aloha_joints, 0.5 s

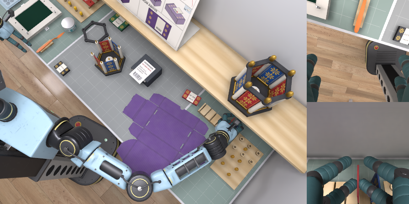R joints 124 103 -120 70 -78 39 -115, 465 -738 156, 78 -22 -59, -27 -96 0, 16, tips 19 -16 131, 19 16 131, -19 8 129, -19 -8 129. L joints 13 92 6 133 -75 102 -45, 326 321 190, 0 0 -100, 0 -100 0, 112, tips 19 66 131, 19 -66 131, -19 -66 131, -19 66 131. Torso joints 633. Base. Camera 121 -524 1154, 25 13 -96, 47 -88 0
[0.229, 1.606, 0.098, 2.323, -1.317, 1.784, -0.793, 1.00, 0.019, 0.066, 0.131, 0.019, -0.066, 0.131, -0.019, -0.066, 0.131, -0.019, 0.066, 0.131, 2.171, 1.801, -2.101, 1.225, -1.367, 0.684, -2.004, 0.14, 0.019, -0.016, 0.131, 0.019, 0.016, 0.131, -0.019, 0.008, 0.129, -0.019, -0.008, 0.129, 0.633, 0.000, 0.000, 0.000]

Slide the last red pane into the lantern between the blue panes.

[0.234, 1.601, 0.096, 2.324, -1.319, 1.789, -0.792, 1.00, 0.019, 0.066, 0.131, 0.019, -0.066, 0.131, -0.019, -0.066, 0.131, -0.019, 0.066, 0.131, 2.150, 2.017, -1.936, 1.467, -1.546, 0.798, -1.921, 0.14, 0.019, -0.017, 0.132, 0.019, 0.017, 0.131, -0.019, 0.001, 0.126, -0.019, -0.001, 0.126, 0.632, 0.000, 0.000, 0.000]
